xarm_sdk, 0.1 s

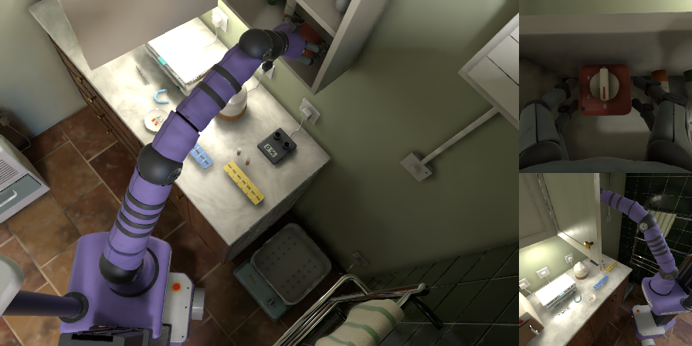R 649 -438 537, 59 -58 -56, 70 71 0, 81, tips 18 -48 146, 18 48 146, -18 48 147, -18 -49 146. Camera -68 -240 1460, 33 -9 -94, 6 -99 12
arm.set_servo_cartesian([648.7, -438.3, 537.4, -179.8, 55.7, 135.5])
arm.set_gripper_position(544)
arm.move_thumb(18.4, -48.3, 146.3)
arm.move_index(18.4, 48.3, 146.5)
arm.move_middle(-18.4, 48.3, 146.5)
arm.move_ring(-18.4, -48.6, 146.4)

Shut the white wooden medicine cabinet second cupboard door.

arm.set_servo_cartesian([637.8, -427.5, 538.5, -179.8, 55.7, 135.5])
arm.set_gripper_position(621)
arm.move_thumb(18.4, -56.3, 146.3)
arm.move_index(18.4, 56.3, 146.5)
arm.move_middle(-18.4, 56.3, 146.5)
arm.move_ring(-18.4, -56.1, 146.4)
